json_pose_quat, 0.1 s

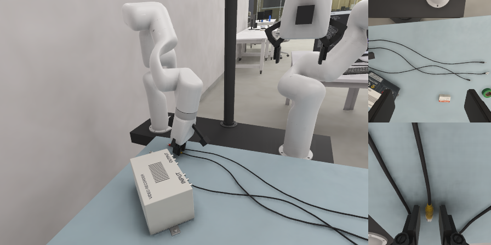R 310 -68 831, -2 -26 -96, 100 -7 0, 26. L 281 292 1165, 0 0 -100, 0 100 0, 89. Camera 910 303 1283, -78 -44 -44, -46 88 -7
{"right": {"position": [0.310, -0.068, 0.831], "rotation": [0.091, 0.727, 0.674, -0.097], "gripper": 0.026}, "left": {"position": [0.281, 0.292, 1.165], "rotation": [0.000, 0.000, 1.000, 0.000], "gripper": 0.089}}

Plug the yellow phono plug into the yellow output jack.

{"right": {"position": [0.310, -0.068, 0.829], "rotation": [0.090, 0.727, 0.674, -0.096]}}
